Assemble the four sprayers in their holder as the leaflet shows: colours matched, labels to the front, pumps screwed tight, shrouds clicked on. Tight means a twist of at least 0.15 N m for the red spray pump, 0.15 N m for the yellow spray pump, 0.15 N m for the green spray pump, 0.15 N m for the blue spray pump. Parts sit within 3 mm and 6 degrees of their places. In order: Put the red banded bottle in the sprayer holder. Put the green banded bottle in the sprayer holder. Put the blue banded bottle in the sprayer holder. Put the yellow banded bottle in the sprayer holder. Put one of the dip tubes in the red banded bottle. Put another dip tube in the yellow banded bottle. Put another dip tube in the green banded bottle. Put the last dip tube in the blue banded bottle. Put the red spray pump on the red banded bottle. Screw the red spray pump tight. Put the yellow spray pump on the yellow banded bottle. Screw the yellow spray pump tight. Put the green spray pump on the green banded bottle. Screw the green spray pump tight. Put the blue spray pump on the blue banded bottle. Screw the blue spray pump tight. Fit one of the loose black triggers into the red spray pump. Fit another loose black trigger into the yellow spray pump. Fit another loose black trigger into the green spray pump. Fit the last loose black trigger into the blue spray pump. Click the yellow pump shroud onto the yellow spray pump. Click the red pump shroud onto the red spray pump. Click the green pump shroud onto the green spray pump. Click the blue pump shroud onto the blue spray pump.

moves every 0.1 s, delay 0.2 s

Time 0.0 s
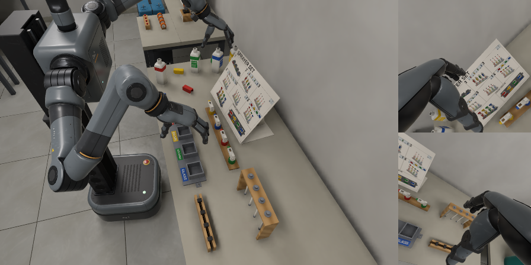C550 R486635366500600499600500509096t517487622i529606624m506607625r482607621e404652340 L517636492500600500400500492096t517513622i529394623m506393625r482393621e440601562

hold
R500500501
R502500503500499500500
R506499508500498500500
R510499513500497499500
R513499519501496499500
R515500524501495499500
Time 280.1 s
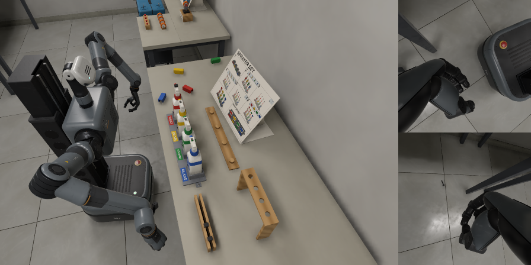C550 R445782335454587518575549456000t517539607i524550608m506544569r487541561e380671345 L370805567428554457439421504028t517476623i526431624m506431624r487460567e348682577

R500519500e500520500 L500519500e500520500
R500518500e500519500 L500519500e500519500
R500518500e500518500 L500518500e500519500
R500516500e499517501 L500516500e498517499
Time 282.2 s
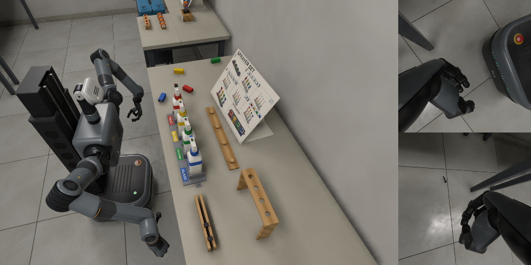C550 R445809335454587518575549456000t517539607i524550608m506544569r487541561e380698346 L370831567428554457439421504028t517476623i526431624m506431624r487460567e347709577

R500520500e500520500 L500520500e499521500
R500518500e499519500 L500519500e499520500
R500519500e500519500 L500519500e501519500
R500519500e500519500 L500519500e500519500
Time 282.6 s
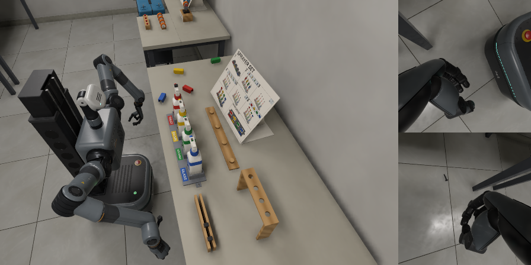C550 R445819335454587518575550456000t517539607i524550608m506544569r487541561e380707345 L370841567428554457439421504028t517476623i526431624m506431624r487460567e348718577

R500518500e500519501 L500518500e499519500
R500519500e500519500 L500519501e500520500
R500519500e500519500 L500519500e500520500
R500520500e500520500 L500520500e501520500
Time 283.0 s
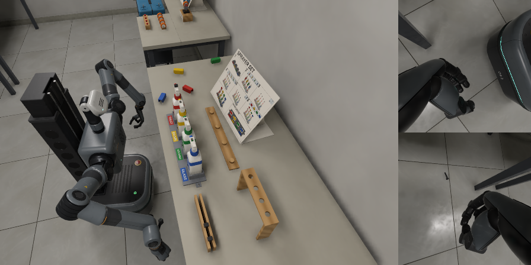C550 R445827335454587518575549456000t517539607i524550608m506544569r487541561e380716345 L370850567428554457439421504028t517476623i526431624m506431624r487460567e348727577

R500520500e500520500 L500520500e500520500
R500520500e500520500 L500520500e500520500
R500519500e500519500 L500519500e500520500
R500519500e500519500 L500519500e500520500
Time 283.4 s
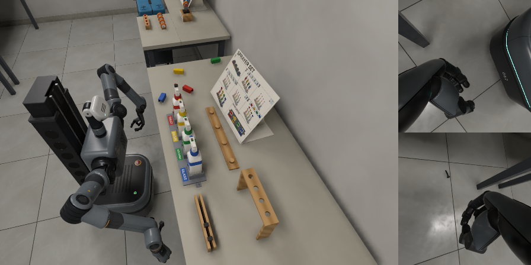C550 R445836335454587518575549456000t517539607i524550608m506544569r487541561e380725345 L370859567428554457439421504028t517476623i526431624m506431624r487460567e348736577

R500519500e500519500 L500519500e500519500
R500519500e500519500 L500519500e500519500
R500518500e500519501 L500518500e500519500
R500517500e499518501 L500517500e498519498
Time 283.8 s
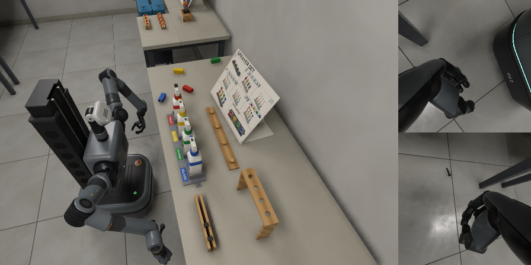C550 R445845335454587518575549456000t517539607i524550608m506544569r487541561e380733345 L370867567428554457439421504028t517476623i526431624m506431624r487460567e348744577

R500513500e498516502 L500513500e495517497
R500508500e498510502 L500508500e496511498
hold
hold
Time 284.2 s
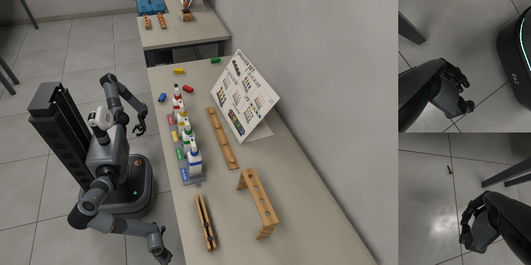C550 R445852335454587518575549456000t517539607i524550608m506544569r487541561e380741346 L370874567428554457439421504028t517476623i526431624m506431624r487460567e347752576

hold
hold
hold
Ri500499500
Rt500497505i500506507m500500501
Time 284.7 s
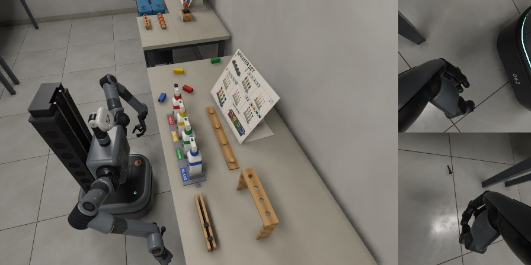C550 R445853335454587518575549456000t517539607i524550608m506544569r487541561e380742346 L370875567428554457439421504028t517476623i526431624m506431624r487460567e346753576

Rt499485513i502524517m500500502r500499501
Rt496467516i503542516m500500504r500499503
Rt501455511i504544508m500500505r500499505
Rt502463503i503532499r500500505
Rt503480499r500500503
